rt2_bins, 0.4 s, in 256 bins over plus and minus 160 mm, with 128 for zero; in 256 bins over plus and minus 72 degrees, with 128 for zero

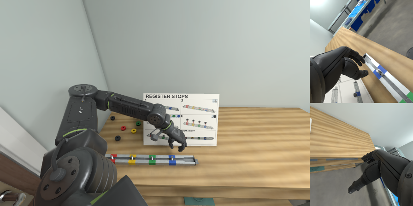R 436 -296 312, 0 0 -100, 100 0 0, 81, tips 13 -10 103, 18 89 104, 3 90 105, -11 90 102, -24 88 86. L 380 193 99, 0 1 -100, -53 85 1, 21, tips 13 -23 105, 20 -57 106, 5 -56 105, -8 -34 52, -18 -33 47. Base. Camera 114 63 549, 58 59 -57, 71 -70 0

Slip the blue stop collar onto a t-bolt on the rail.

0 128 128 128 128 128 128 0 128 128 128 128 128 128 128 128 128 128 128 128 128 128 128 129 128 128 128 128 128 183 128 130 128 128 126 128 128 130 127 128 128 130 128 128 129 128 128 128
